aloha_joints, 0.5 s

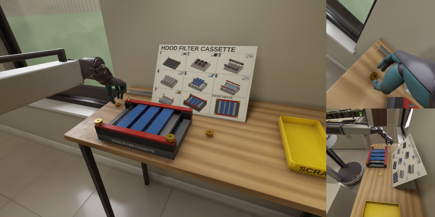R joints 12 83 292 -2 -46 4, 914 -173 42, 1 0 -100, 97 -25 1, 36, tips 15 22 122, 24 72 123, 6 73 123, -8 30 76, -18 32 66. Torso joints 710. Base. Camera 171 -512 425, 85 13 -50, 12 -99 -6
[0.208, 1.456, 0.292, -0.040, -0.800, 0.062, 0.38, 0.015, 0.022, 0.122, 0.024, 0.072, 0.123, 0.006, 0.073, 0.123, -0.008, 0.030, 0.076, -0.018, 0.032, 0.066, 0.710, 0.000, 0.000, 0.000]

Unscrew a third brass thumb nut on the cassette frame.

[0.132, 1.547, 0.276, -0.481, -1.078, 0.868, 0.39, 0.015, 0.022, 0.122, 0.024, 0.073, 0.123, 0.006, 0.073, 0.123, -0.009, 0.032, 0.077, -0.018, 0.033, 0.070, 0.709, 0.000, 0.000, 0.000]
